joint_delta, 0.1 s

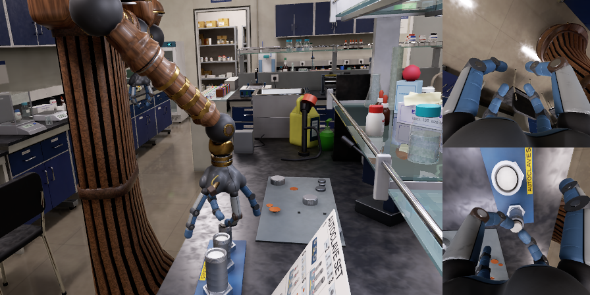R joints 92 100 -137 121 71 -45 -85, 348 -568 103, 0 0 -100, -46 89 0, 19, tips 0 -19 164, 116 0 177, 0 19 164, -115 0 177. L joints -8 -57 96 132 67 -115 108, -56 635 284, 0 0 -100, 90 -43 0, 60, tips 0 40 179, 39 0 178, 0 -39 178, -39 0 178. Torso joints 515. Base. Camera 307 -1538 606, 4 96 -27, 100 -6 -4

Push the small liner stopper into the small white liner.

R498491495495491500504486t500514489i500500500m500479484 L500500500500500500500499t500500500i500500500m500500500r500500500 B500500500
